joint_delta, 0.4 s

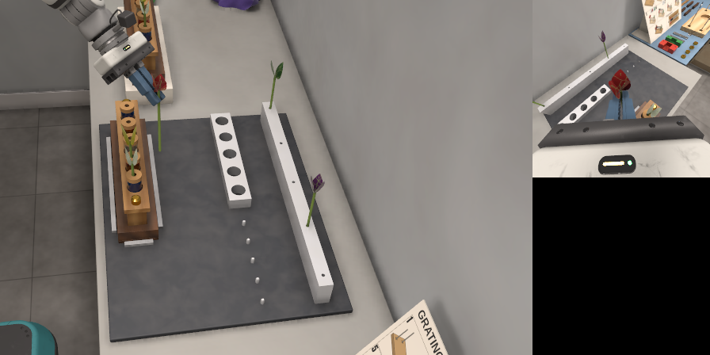R joints -27 13 122 -70 50 119, 558 70 299, 57 -52 -64, -67 -74 1, 4. Torso joints 562. Base. Camera 480 -1000 1154, 21 68 -70, 98 -20 9

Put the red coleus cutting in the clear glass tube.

R394476525557564537496 B500500500
